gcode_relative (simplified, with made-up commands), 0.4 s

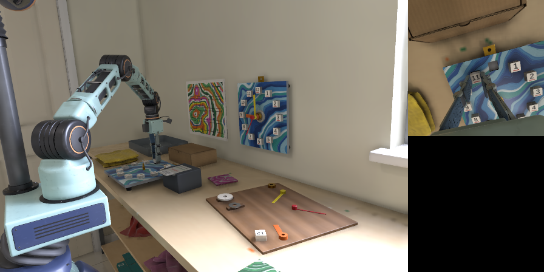R 481 445 66, 0 0 -100, 2 -100 0, 24. Base. Camera -68 -820 404, 54 82 -18, 83 -56 -7

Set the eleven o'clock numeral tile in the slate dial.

G91 G1 X0.4 Y-0.4 Z-10.5 A0.0 B0.0 C0.0 S0.0
